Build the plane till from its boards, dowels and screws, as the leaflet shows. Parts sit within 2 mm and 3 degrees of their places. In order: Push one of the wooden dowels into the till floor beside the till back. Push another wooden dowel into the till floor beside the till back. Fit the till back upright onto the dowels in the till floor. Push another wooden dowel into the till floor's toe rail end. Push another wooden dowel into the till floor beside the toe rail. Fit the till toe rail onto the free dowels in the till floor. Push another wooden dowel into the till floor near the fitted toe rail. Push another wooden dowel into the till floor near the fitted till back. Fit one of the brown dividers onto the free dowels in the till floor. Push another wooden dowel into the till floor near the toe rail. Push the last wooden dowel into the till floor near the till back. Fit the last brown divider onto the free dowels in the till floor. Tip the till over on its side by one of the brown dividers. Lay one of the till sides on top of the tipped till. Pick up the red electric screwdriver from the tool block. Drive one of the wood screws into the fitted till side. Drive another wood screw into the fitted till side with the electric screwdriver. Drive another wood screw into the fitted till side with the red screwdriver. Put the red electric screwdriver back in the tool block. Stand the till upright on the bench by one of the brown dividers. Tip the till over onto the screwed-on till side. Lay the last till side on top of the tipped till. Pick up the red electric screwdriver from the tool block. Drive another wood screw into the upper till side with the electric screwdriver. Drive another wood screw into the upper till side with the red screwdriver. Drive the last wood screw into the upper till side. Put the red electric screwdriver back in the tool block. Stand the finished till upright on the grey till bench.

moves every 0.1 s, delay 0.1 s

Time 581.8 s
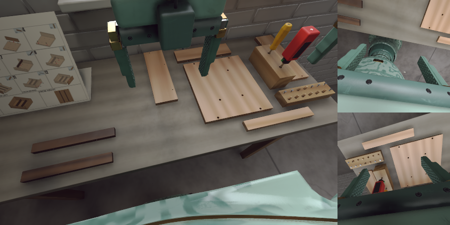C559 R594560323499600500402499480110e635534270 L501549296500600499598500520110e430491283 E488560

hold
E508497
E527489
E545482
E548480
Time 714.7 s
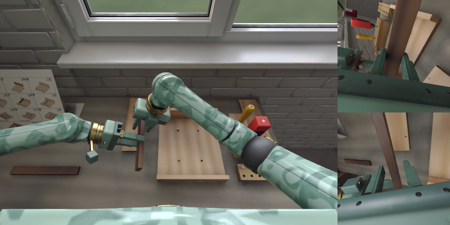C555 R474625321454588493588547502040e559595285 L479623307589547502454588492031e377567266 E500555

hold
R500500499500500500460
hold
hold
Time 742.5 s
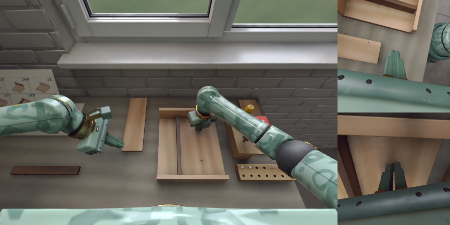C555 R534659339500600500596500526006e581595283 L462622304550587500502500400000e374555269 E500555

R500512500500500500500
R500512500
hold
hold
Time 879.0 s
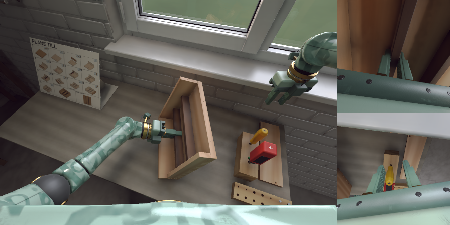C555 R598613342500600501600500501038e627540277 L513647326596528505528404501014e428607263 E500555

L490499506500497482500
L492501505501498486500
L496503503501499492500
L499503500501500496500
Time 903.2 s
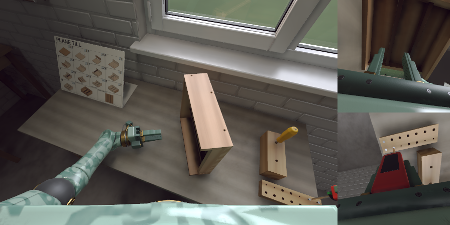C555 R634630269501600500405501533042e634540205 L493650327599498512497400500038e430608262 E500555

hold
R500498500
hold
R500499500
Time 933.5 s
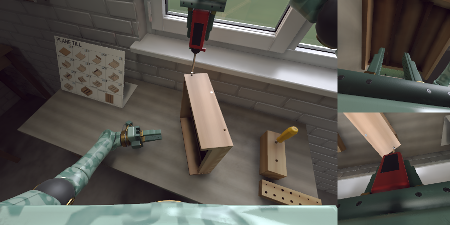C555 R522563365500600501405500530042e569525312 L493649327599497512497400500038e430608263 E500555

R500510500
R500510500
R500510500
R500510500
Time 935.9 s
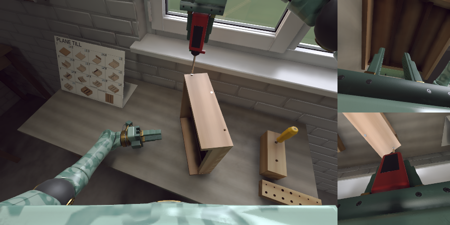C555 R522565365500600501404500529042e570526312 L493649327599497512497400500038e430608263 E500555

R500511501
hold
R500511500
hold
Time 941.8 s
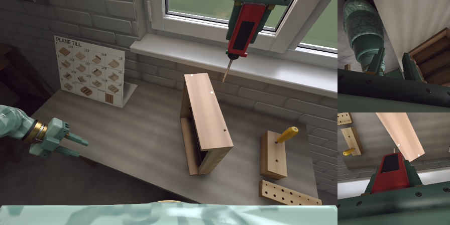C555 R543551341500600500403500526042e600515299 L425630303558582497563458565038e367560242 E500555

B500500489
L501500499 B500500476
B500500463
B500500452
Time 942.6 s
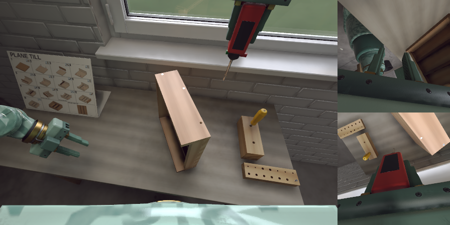C555 R543551341500600500403500526042e600515299 L426631303558582497563458565038e367560242 E500555

B500499420
B500499422
B499500425
B499500430
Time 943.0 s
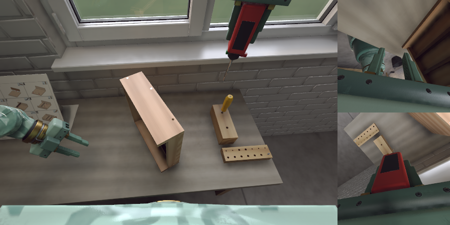C555 R543551341499600500403499526042e598515302 L426630303558582497563458565038e366560238 E500555

B500500435
B500500443
B500500453
B500500466
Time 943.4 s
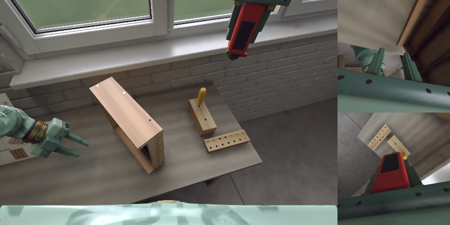C555 R543551341499600500403499526042e599515301 L426631303558582497563458565038e367560240 E500555

R499498499 B500500479
B500500491
hold
hold
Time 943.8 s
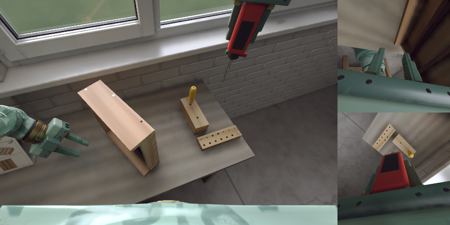C555 R543551341500600500403500526042e600515299 L426631303558582497563458565038e367560242 E500555

hold
hold
R505507499
R511518499
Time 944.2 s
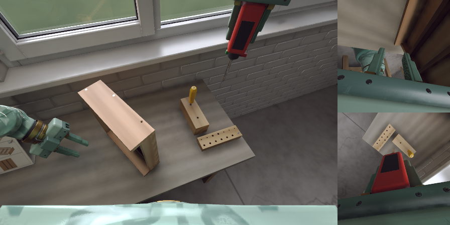C555 R543551341500600500403500526042e600515299 L426630303558582497563458565038e367560242 E500555

R519533498
R525543498
R529549498
R530551498e522539487
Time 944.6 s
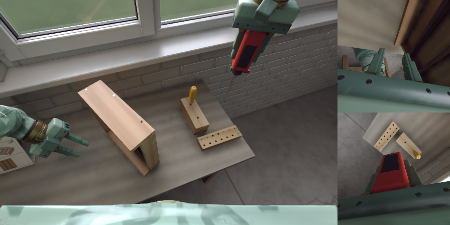C555 R551567341500600500403499526042e607525297 L426631303558582497563458565038e367560242 E500555

R530552497
R530552497
R529551497
R529551497
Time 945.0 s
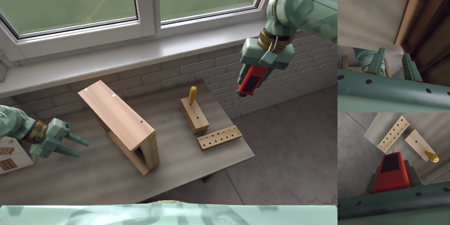C555 R566593340499600500403499526042e617544289 L426631303558582497563458565038e367560242 E500555

R530552498
R530552498
R528549498
R525543498
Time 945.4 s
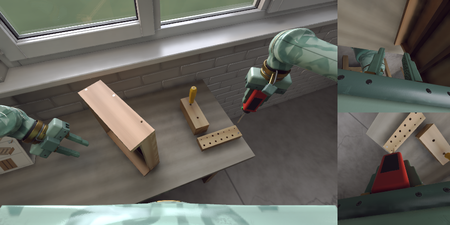C555 R577613340499600500403500526042e621552283 L426631303558582497563458565038e367560242 E500555

R518531499
R512520499
R506508499
hold
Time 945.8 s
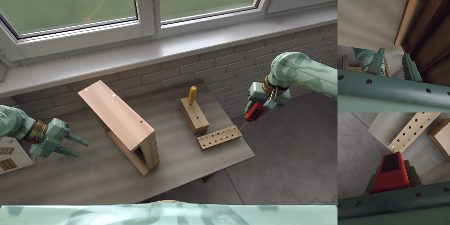C555 R584626339500600500403500526042e623558278 L426631303558582497563458565038e367560242 E500555

hold
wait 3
R499499500
hold
hold
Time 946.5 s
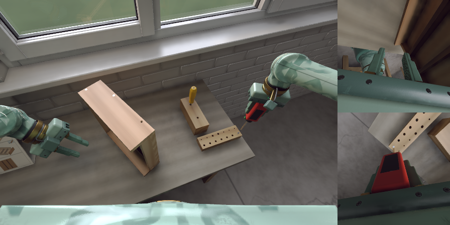C555 R584626339500600500403500526042e623558278 L426631303558582497563458565038e367560242 E500555

hold
R500501500
R500504499500500499500
R499507499
R499509499
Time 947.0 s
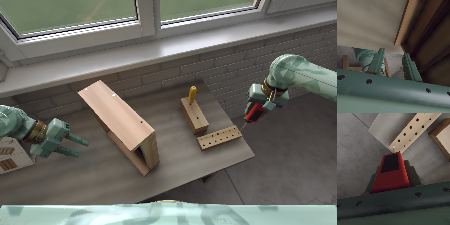C555 R584628339501600500403501526042e622559278 L426631303558582497563458565038e367560242 E500555

R500507499501500500500
R500504499
hold
hold
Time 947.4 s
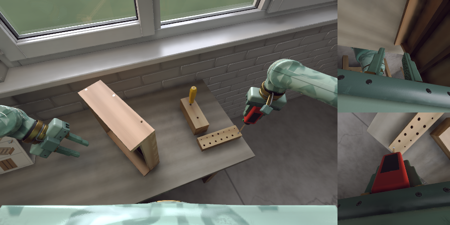C555 R584631339501600501403500526042e622560278 L426631303558582497563458565038e367560242 E500555

hold
R500500500
R500502500499500501500
R500504500
R500504500
R500504499
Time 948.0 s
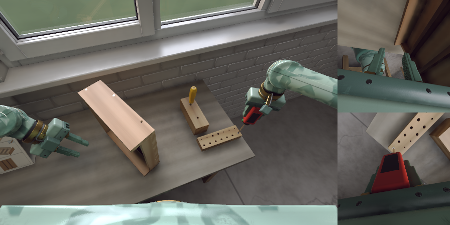C555 R584632339500600500403500526042e621561279 L426631303558582497563458565038e367560242 E500555

R501505499
R501505499
hold
hold
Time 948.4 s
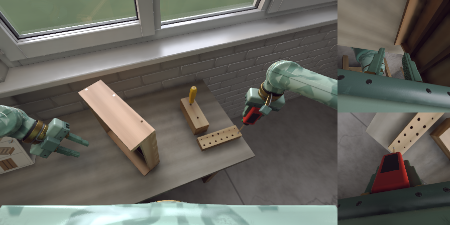C555 R584632340500600500403500526042e621561279 L426631303558582497563458565038e367561242 E500555

hold
R500501499
R500499499
R501494499
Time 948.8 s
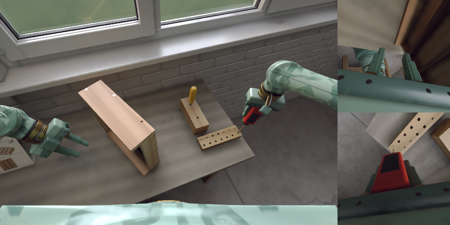C555 R584632339500600500403500526042e621561279 L426631303558582497563458565038e367560242 E500555

R501490499
R500486500
R499485500
R499484500
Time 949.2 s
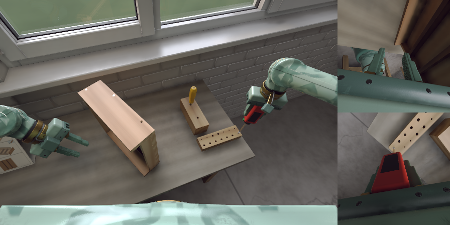C555 R584629339500600500403500526042e622559278 L426631303558582497563458565038e367560242 E500555

R500483500
R501484500
R500488499
R500493499
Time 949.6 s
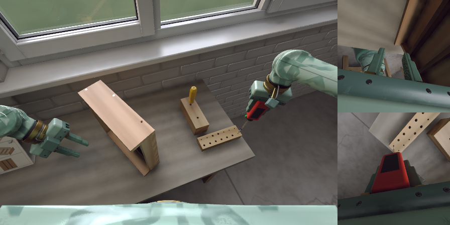C555 R584623339500600500403500526042e623557278 L426631303558582497563458565038e367560242 E500555

hold
hold
hold
hold
R496495499
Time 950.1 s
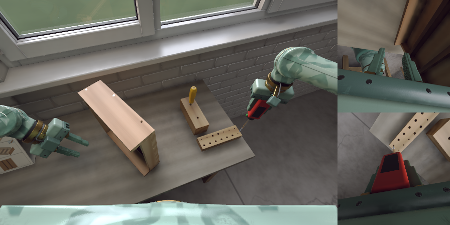C555 R584621339500600500403500526042e623556278 L426631303558582497563458565038e367560242 E500555

R491491498500499500500
R484484496500498500500
R477479494500497500500
R469473493500495500500
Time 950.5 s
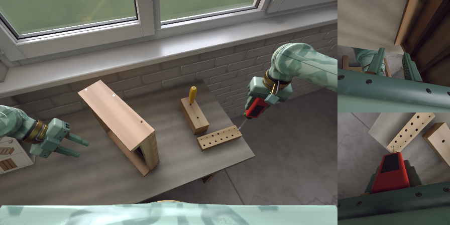C555 R579617338500600500403500524042e623555279 L426631303558582497563458565038e367560242 E500555

R463468492500494500500
R457463490500494500500
R453461489500494500500
R450460488500493500500
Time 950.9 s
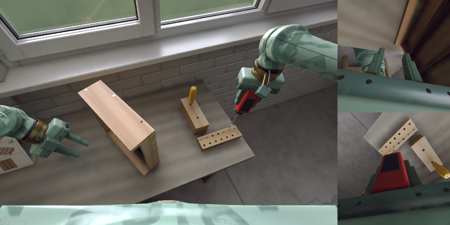C555 R563603334500600500401500516042e619550285 L426631303558582497563458565038e367560242 E500555

R449460488500492500500
R448461488500492500500
R448462488500493500500
R447463487500493501500e463476525
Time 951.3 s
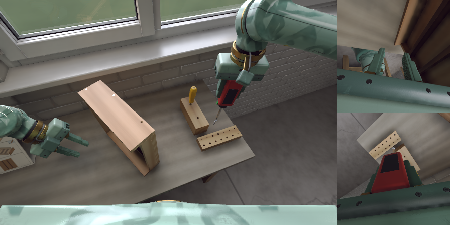C555 R542587329500600501400500505042e609541296 L426631303558582497563458565038e367560242 E500555

R447464487500492501500e458475523
R447465488500492500500e456474520
R447466488500492500500
R445467487500492501500
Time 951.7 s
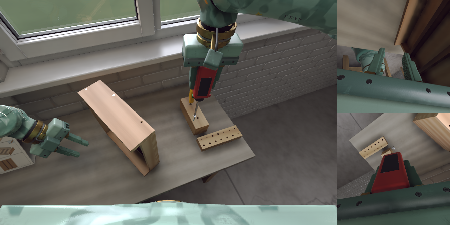C555 R519572324501600501400501494042e592530306 L426631303558582497563458565038e367560242 E500555

R445468487500492501500
R446470487500492501500e448478505
R449473487500493500500e451483501
R453476489500493500500e453482497
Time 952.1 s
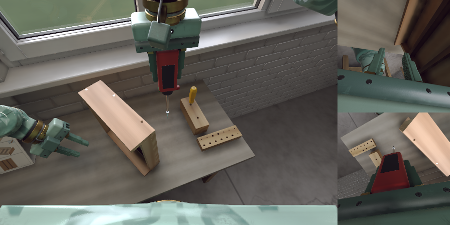C555 R494559318500600500402501481042e565517310 L426631303558582497563458565038e367561242 E500555

R459480490500494501500e459486495
R469484493501496501500
R480490495501497501500
R491494498
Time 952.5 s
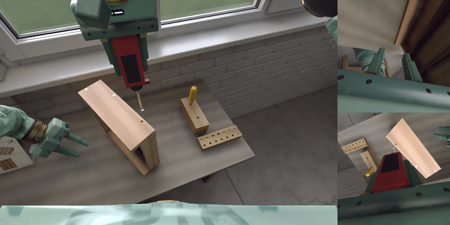C555 R481553314501600501403501475042e553512308 L426630303558582497563458565038e367560242 E500555

hold
hold
hold
hold
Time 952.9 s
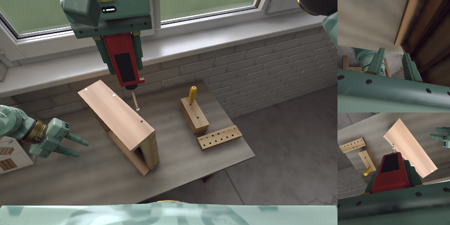C555 R479552314500600501403500474042e551511307 L426630303558582497563458565038e367560242 E500555

hold
hold
R501499500
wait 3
R501501499
R501504498
R501508498499500500500
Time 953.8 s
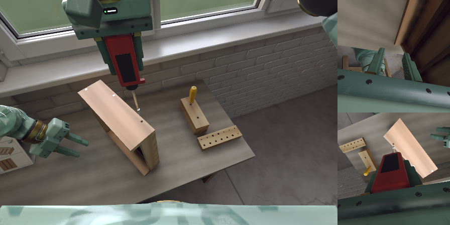C555 R479553314500600501403500474042e551512308 L426630303558582497563458565038e367560242 E500555

R501510498
R501508498
R501505498
R501502498
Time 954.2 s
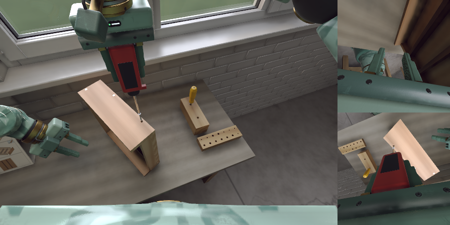C555 R480557313500600500403500474042e552514308 L426630303558582497563458565038e367560242 E500555

hold
hold
R500501500
R500503500
R500505500
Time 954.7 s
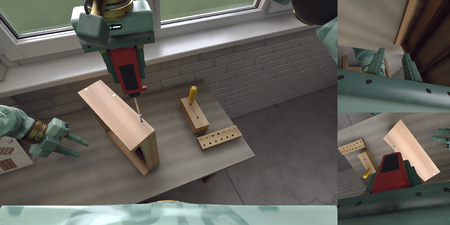C555 R480557313500600500403500474042e552515309 L426630303558582497563458565038e367560242 E500555

R500506500
R501507499
R501507499
R500505499
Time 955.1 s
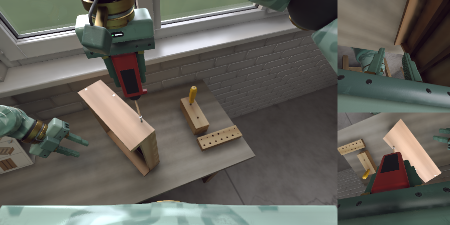C555 R480561313500600500403500474042e552517309 L426630303558582497563458565038e367560242 E500555

R500504499
hold
hold
hold
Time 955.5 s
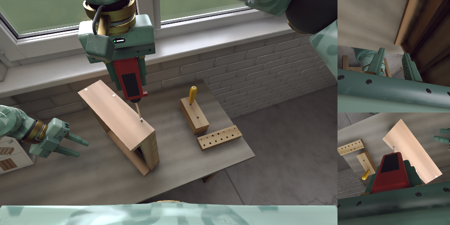C555 R480562313500600500403500474042e552518310 L426630303558582497563458565038e367560242 E500555

hold
R500502500
R500505500
R501507500
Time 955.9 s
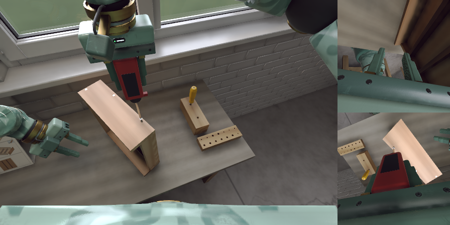C555 R480562313500600500403500474042e552518310 L426630303558582497563458565038e367560242 E500555

R501508500
R500509500
hold
hold
